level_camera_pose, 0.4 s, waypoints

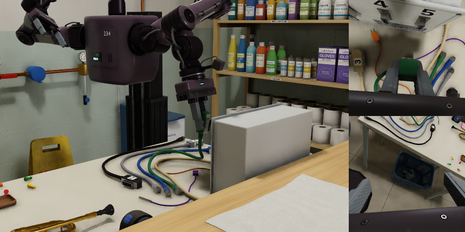R -459 59 1600, 53 65 -55, -37 -40 -84, 110. L 76 268 1075, 20 96 -22, -69 -2 -72, 19. Camera 428, 0 22 98, 100 0 0
R385515650553565445463460416110 L519567519520596478431498428019

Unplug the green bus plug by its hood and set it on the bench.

L518560532493600498442495419000
